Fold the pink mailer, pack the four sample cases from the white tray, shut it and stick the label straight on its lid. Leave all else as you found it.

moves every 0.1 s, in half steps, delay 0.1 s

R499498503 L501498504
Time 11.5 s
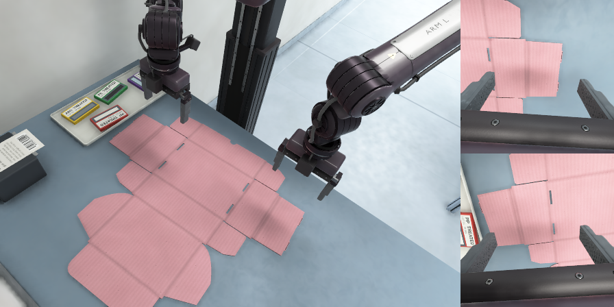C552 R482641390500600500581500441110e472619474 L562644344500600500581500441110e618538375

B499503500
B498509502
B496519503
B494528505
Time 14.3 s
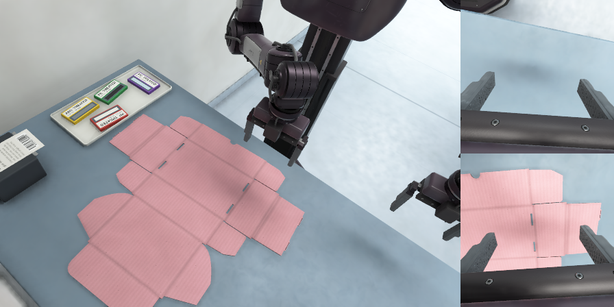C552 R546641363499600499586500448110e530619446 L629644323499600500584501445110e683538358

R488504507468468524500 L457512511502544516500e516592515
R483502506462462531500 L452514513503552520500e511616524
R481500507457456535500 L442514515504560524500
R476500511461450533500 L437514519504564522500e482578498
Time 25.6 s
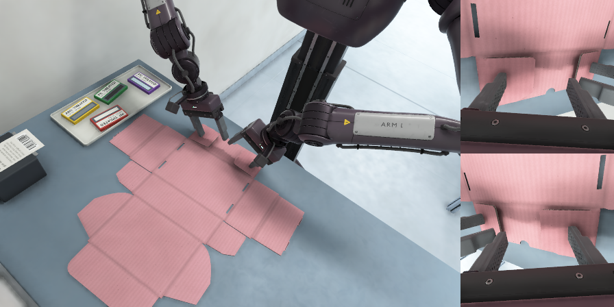C552 R514671395540588474426548547079e458574473 L534671382459587526427451548079e626581335

R501502502500500500500
hold
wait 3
R480484514510500516500 L525484487486498484500
R458466526522500530500 L547470472470496470500
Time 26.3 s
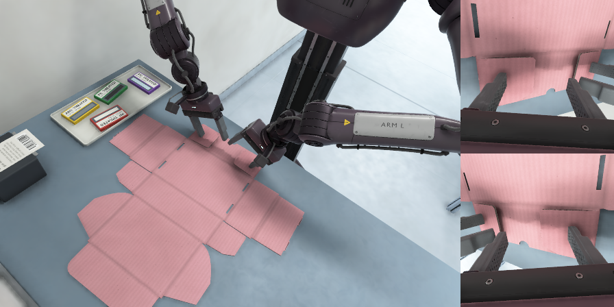C552 R514671396539589475426546548080e458574473 L535671381461589525426454548080e626581335

R451468518524500536500 L542474474459494481500
R448482510524500538500 L532490482451494494500
R447492500524500538500 L524500485448492504500
R449498493522500537500 L519506487448492510500
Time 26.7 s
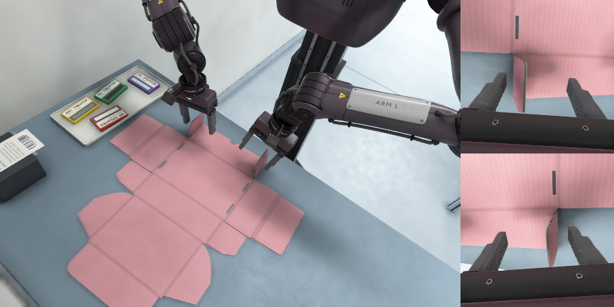C552 R502666399514599492417516554080e456572466 L543667376471595493419479555080e619577333

R468500493515500522500 L518508491449492512500
R490498497505500509500 L519506493449492512500
R501498502 L515504495449494512500
L514502497452494513500
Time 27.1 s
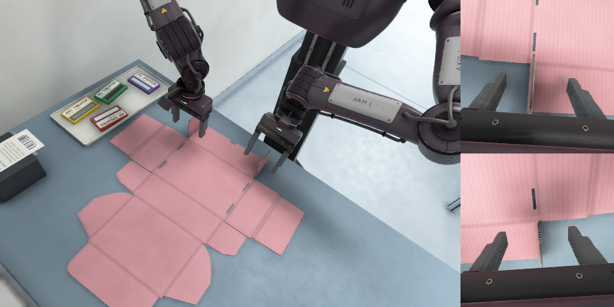C552 R496666398500600500416500554080e457573456 L547669373465583456417494555080e612586338

L510500498469496509500
hold
hold
hold
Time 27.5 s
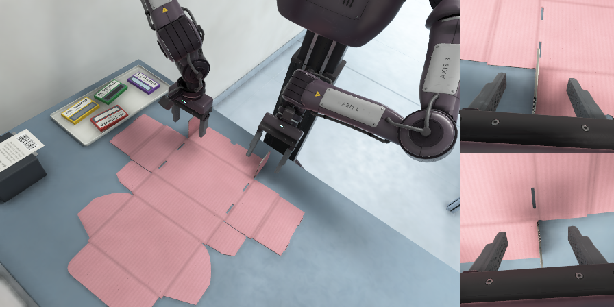C552 R496666398500600500416500554080e457573455 L548669373462572442416500554080e612597346

L504500501500500500460
L507500502500500500460
L505498502498500501460
L503498501498500501460
